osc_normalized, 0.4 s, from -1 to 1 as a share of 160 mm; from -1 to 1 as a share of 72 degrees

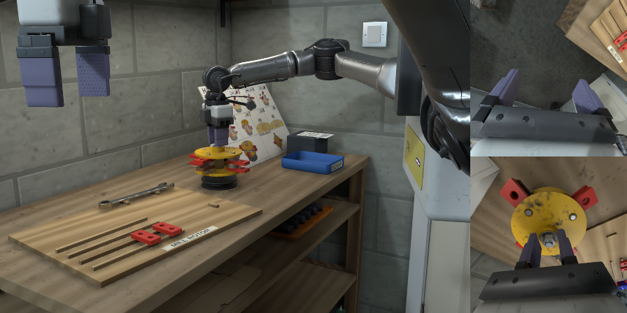R 550 -448 133, -1 0 -100, -66 76 0, 31. L 516 347 352, 0 0 -100, 0 -100 0, 94. Base. Camera 214 846 404, 21 -95 -23, -98 -21 -1

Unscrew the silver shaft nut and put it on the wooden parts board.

[0.000, 0.000, 0.000, -0.006, -0.004, -0.689, 0.33, 0.000, 0.000, 0.000, 0.000, 0.000, 0.000, -1.00, 0.000, 0.000, 0.000]
